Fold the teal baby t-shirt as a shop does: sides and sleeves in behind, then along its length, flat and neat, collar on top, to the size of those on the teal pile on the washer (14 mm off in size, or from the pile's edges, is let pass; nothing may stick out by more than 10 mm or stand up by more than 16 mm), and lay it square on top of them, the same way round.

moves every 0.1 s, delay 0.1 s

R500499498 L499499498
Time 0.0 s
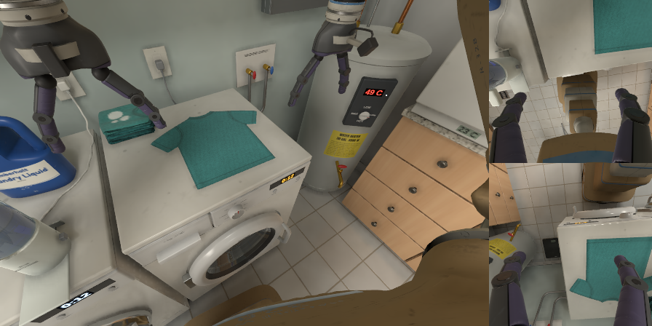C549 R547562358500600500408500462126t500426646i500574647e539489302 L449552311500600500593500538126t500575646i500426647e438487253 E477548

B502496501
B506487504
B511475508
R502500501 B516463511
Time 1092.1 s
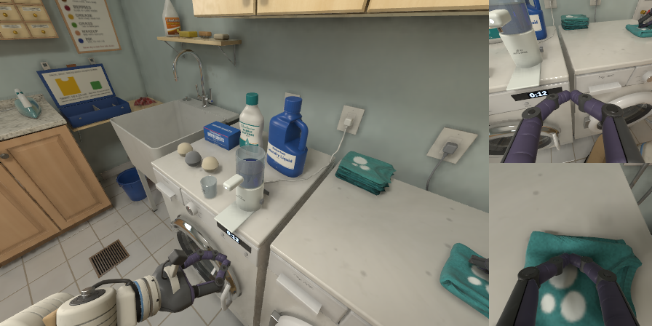C537 R646620301549575544567501426000t500493645i500504646e642556228 L489610306571541557562500422000t500507645i500493646e401611237 E497536

R510500485500502499500e497513480 B504505510
R506498490 B503503506
R503498494 B502502503
hold
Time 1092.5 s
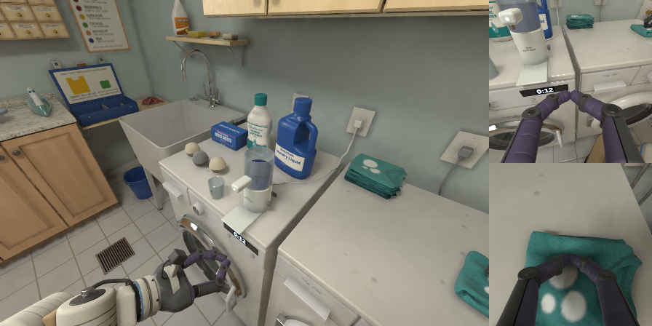C537 R649620297550575544566500425000t500493645i500504646e641560222 L489610306571541557562500422000t500507645i500493646e401611238 E497536

hold
Li500504498
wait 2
E493499
E471497
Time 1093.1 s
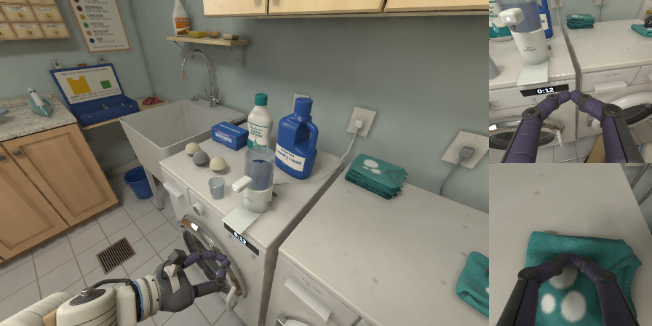C537 R649620297550575544566500425000t500493645i500504646e641560222 L489610306571541557562500422000t500507645i500494646e400611238 E497536

E439494
E405492
E380490
E371489
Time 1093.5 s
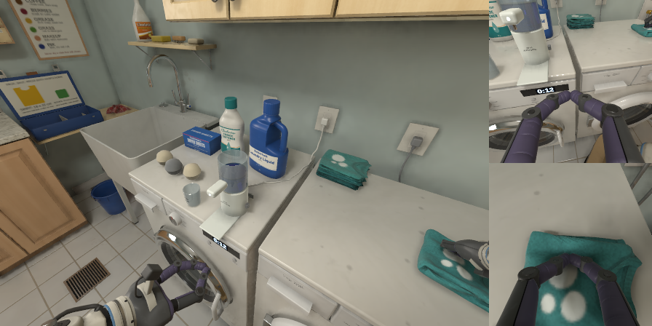C536 R633620324541575552579500439000t500493645i500504646e639561249 L474611303559541569576500435000t500507645i500494646e400611218 E486534

E379489
Li500503499 E406492
E443495
hold
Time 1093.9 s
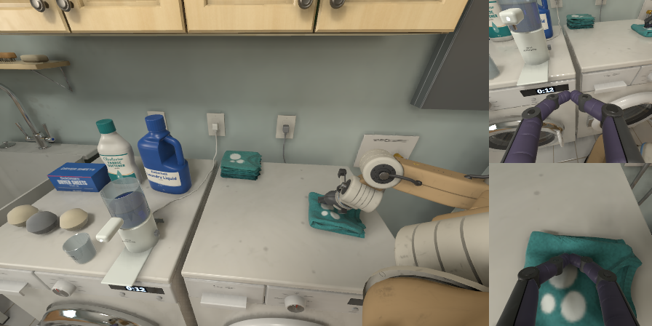C533 R564621378508575566599500488000t500493645i500504646e608562317 L439612278515541590599500484000t500507645i500493646e420613167 E455532

hold
hold
hold
hold
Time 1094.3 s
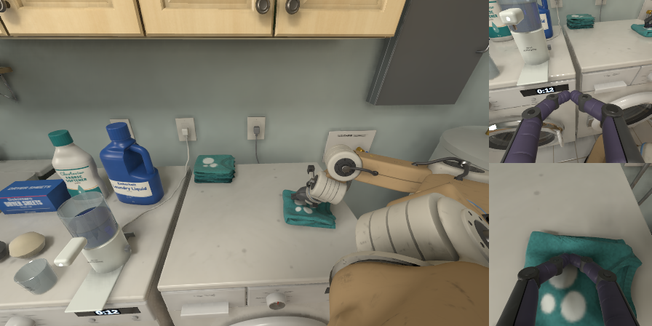C533 R554621382504575566600500494000t500493645i500504646e603562324 L436612274509541591600500490000t500507645i500493646e423613163 E451532

hold
R500498500
R500499501e500496501
R500499503e501495501
R500498504e501494502
R500498506e500495502
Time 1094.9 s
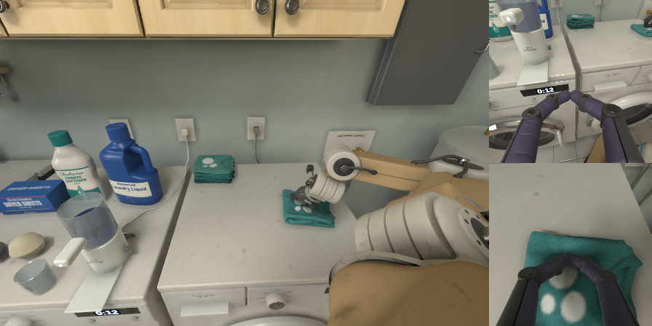C533 R554621384504575566600500494000t500493645i500504646e603560324 L436612274509541591600500490000t500507645i500493646e424613163 E451531

R499498508500499500500e500498501
R499498511e500496502
R499498512e500496503
R500498513501499500500e499494502
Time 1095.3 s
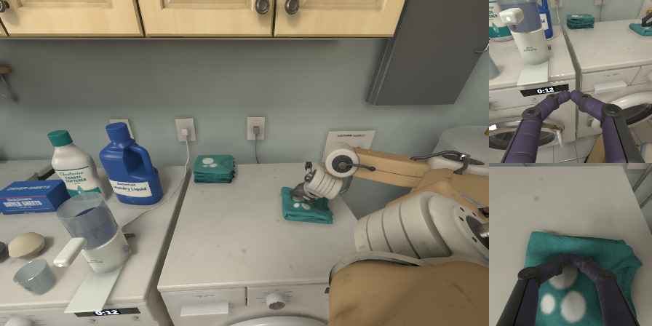C533 R554621388503575566600500495000t500493645i500504646e602558325 L436612274509541591600500490000t500507645i500493646e423613163 E451532

R499498515e499492504
R499498515500499500500
R499498516500499500500
R499498517
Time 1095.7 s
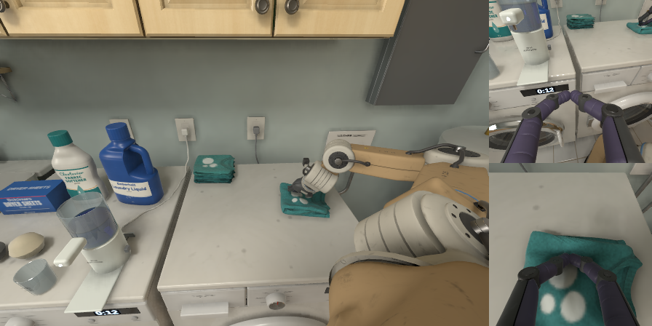C533 R554621395503575566600500496000t500493645i500504646e601556327 L436612274509541591600500490000t500507645i500493646e423613163 E451532

R499498518501498500500
R499498519
R500498519
R499498519500499500500
